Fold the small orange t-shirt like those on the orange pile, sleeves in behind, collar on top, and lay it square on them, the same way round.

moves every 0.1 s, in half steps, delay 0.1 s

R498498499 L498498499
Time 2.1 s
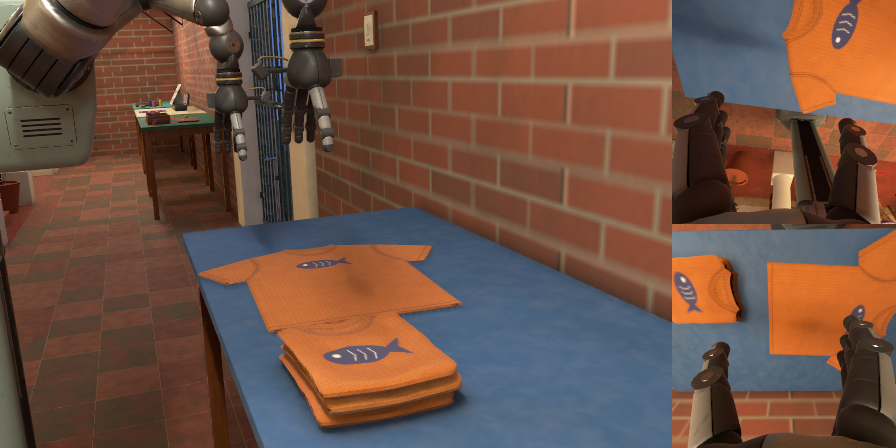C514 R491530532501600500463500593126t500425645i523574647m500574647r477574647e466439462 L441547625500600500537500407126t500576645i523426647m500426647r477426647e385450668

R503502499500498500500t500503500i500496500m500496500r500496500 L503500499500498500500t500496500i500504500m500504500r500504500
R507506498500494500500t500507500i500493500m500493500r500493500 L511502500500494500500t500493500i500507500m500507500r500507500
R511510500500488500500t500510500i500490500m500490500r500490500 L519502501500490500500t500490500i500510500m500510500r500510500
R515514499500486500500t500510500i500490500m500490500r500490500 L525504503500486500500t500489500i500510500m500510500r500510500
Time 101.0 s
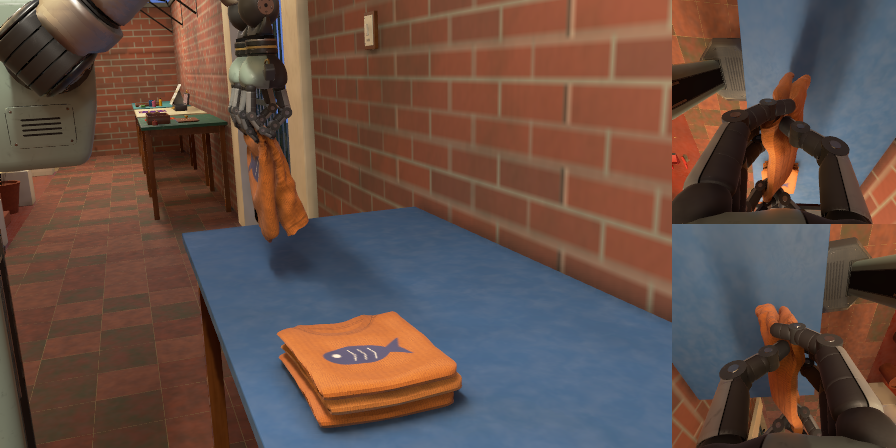C514 R467531569500600501405500469004t500498640i523495640m500519648r477508645e469438496 L456532602500600499595500531003t500503640i523503640m500481647r477490645e401437648

hold
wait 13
R494502498499506502500 L500500504502504501500
R489502502499512502500 L502500507501510503500
R485500505497514501500 L502500511499514502500
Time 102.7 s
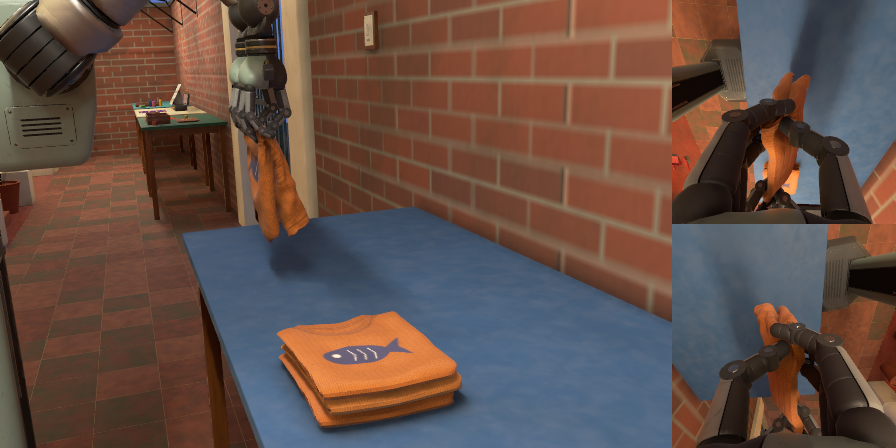C514 R467531570499600501404500472004t500498640i523495640m500520648r477508645e469438496 L457532603499600500596501528003t500503640i523503640m500481648r477490645e401437648

R483500506499516504500r500486493 L503500514499516502500
R480500507499520504500 L504500518501520503500
R478502507499524504500 L506498519501522503500
R475502510499526504500 L506498519500524504500e502494490
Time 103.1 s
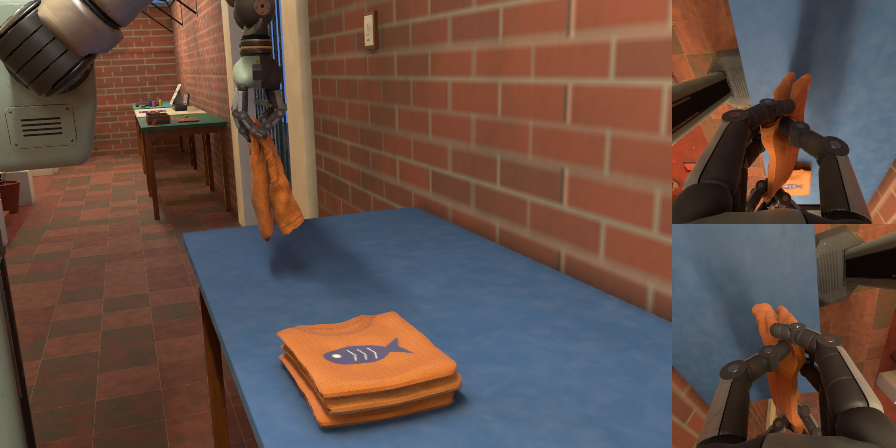C514 R463531572497600500401497484004t500498640i523495640m500520649r477507645e469439498 L458532606497600500599503515003t500502640i523503640m500481648r477490645e401437648

R474500514500528504500 L506500519500528504500e502492488
R471500515500532504500 L509498522500530504500
R470500517500534504500 L509498522500532504500
R469502520500534504500 L509498521500534504500
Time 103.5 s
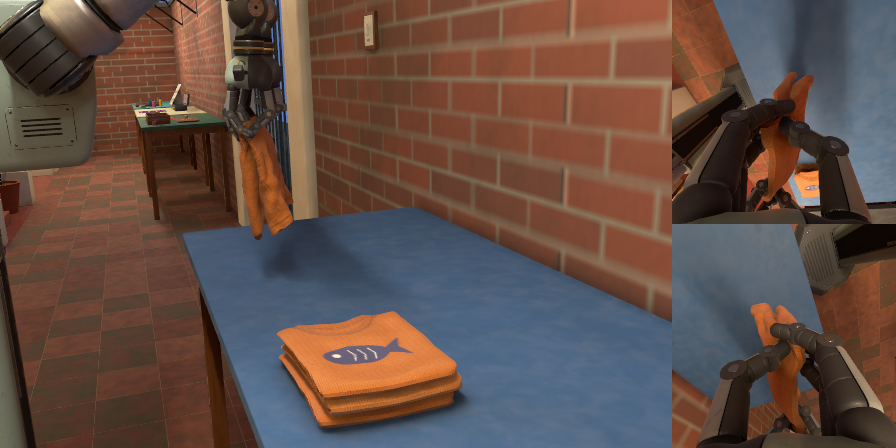C514 R458531575494600501400494503004t500499640i523495640m500520649r477507645e470441501 L459532609494600500600506497003t500502640i523503640m500481648r477490645e401435646

R466502523500536506500 L509498521502536505500
R466502523502538507500i500499499 L509500521502536505500
R465500525502538505500 L510500519502538505500
R463500529502538505500 L509498516504538506500
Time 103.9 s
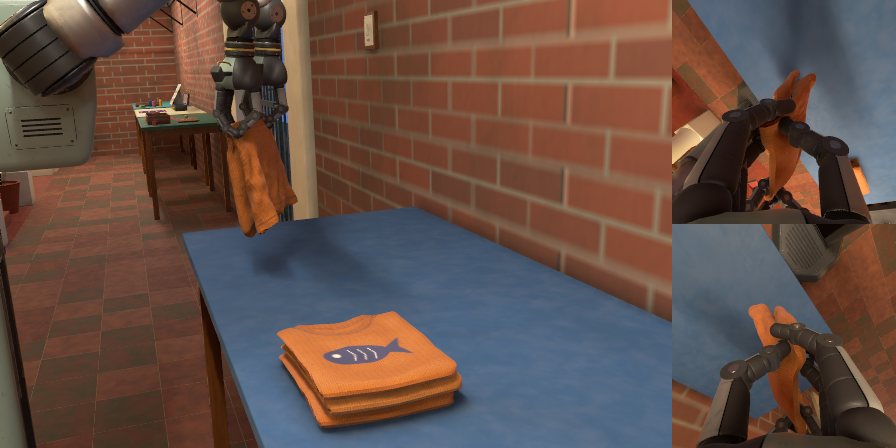C514 R451531582490599504406490532003t500499640i523495640m500520649r477508645e471444505 L461532614490599503594511468003t500502640i523503640m500481648r477490645e403434643

R463502531502540505500e502514522 L509496516505538504500
R465502532504540506500e503514520 L508498514505540504500
R467500532504538506500 L506498513505538504500
R466500534504538506500 L507498511505536504500
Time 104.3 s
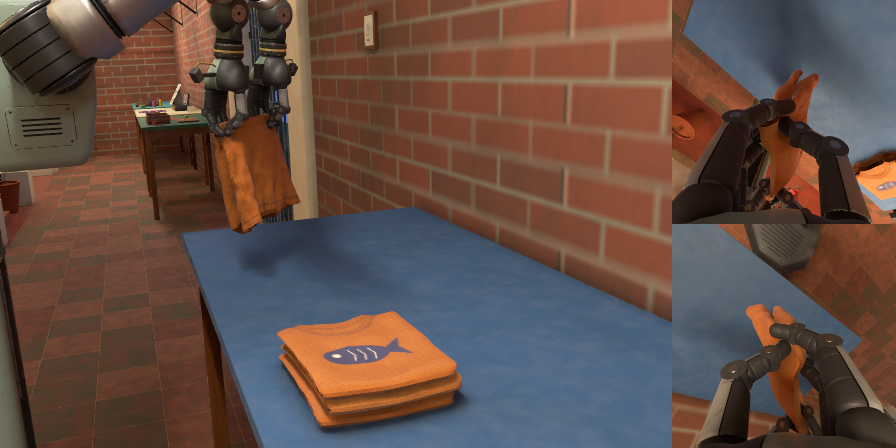C514 R445531588489599508417486554003t500499640i523494639m500520649r477507645e471446510 L463532617488599508583515446003t500502640i523503640m500481648r477490645e405432638

R468502533504536506500 L505500508503536503500
R470500534505534504500r500485493 L504498508503536503500e512506492
R473500533505534504500 L502498507506534502500
R475500533505532504500 L502498505506532502500
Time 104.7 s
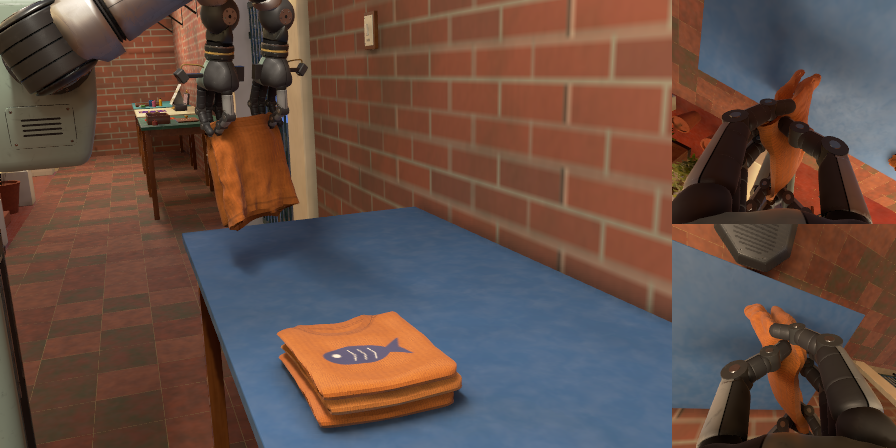C514 R438531597488598515437481575003t500500639i523494639m500520649r477507645e471449516 L464532619487598514563519424003t500502639i523503640m500481648r477490645e407431634

R476500529504530501500m500473489 L501498503506530502500
R478502526504526501500 L499498502504526501500
R480500525506524502500 L499498502504524500500
R483500522504522501500 L501498503504522500500
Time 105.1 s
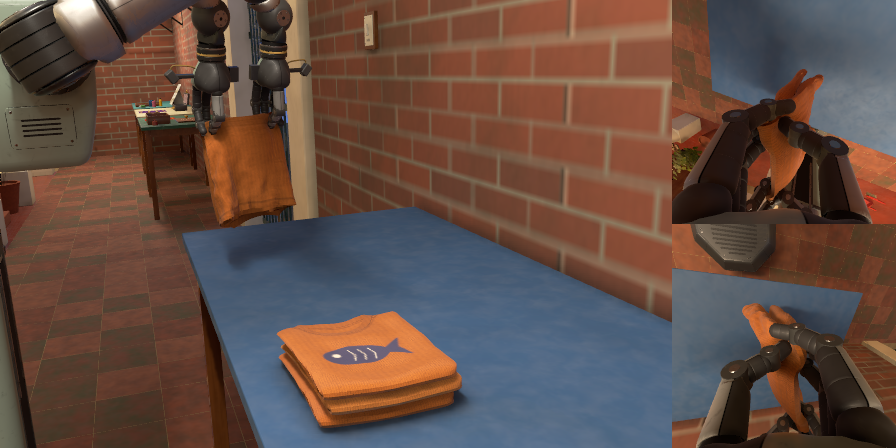C514 R434531603490598519452478585003t500500639i523494639m500520649r477507645e470451521 L464532620489598519547522415003t500501639i523503640m500481648r477490645e407430632

R487500518504520501500 L499498502504520501500
R487500517504516501500 L499498502504516501500
R489500511502512501500 L500498500503512499500
R492500504
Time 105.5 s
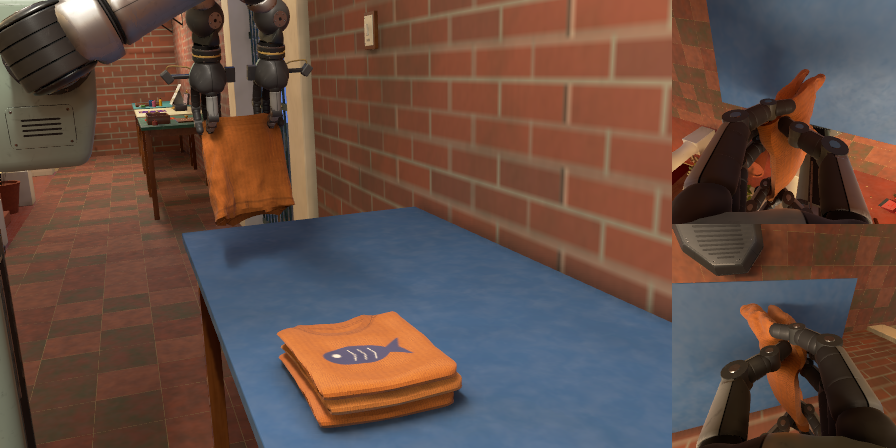C514 R432531609492597523466475591003t500500639i523494639m500520649r477507645e468453524 L464532620491597523534525409003t500501639i523503640m500481648r477490645e406429630

hold
hold
hold
B500499500
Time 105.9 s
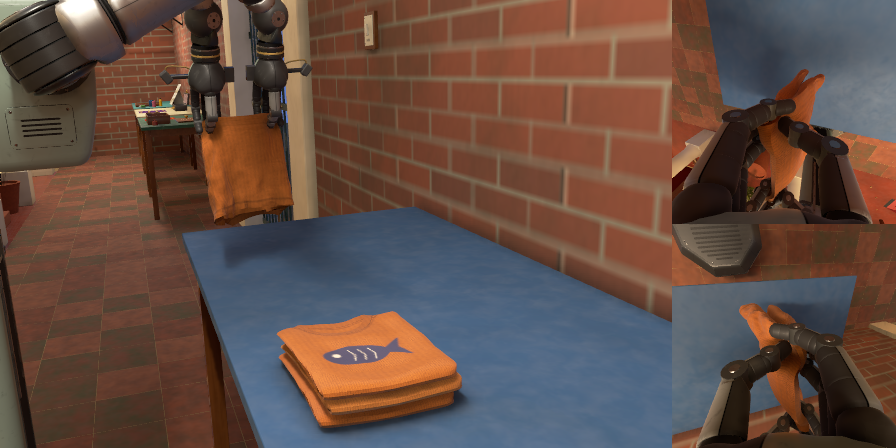C514 R431531609492597523468476591003t500500639i523494639m500520649r477507645e468453525 L464532620492597523532524408003t500501639i523503640m500481648r477490645e406428631

B500495500
B500487500
B500478500
R500500489502502501500 B500470500
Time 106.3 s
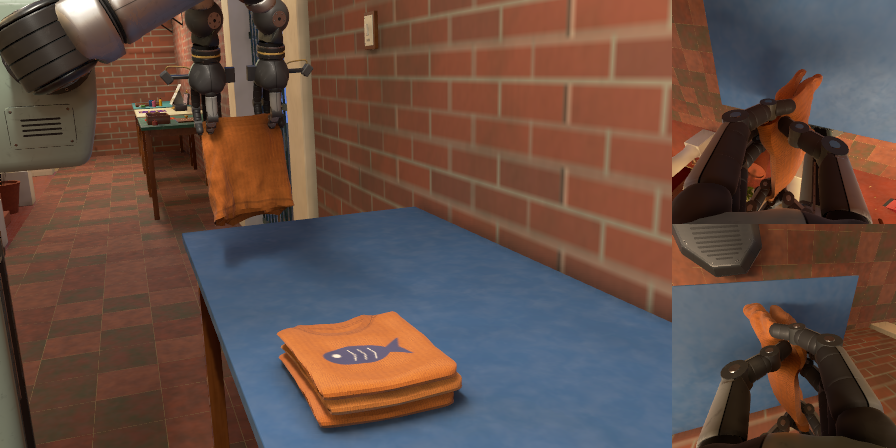C514 R432531608492597523468476591003t500500639i523494639m500520649r477507645e469453523 L464532619492597523532524408003t500501639i523503640m500481648r477490645e407428628

B500463500
B500455500
B500449500
B500444500
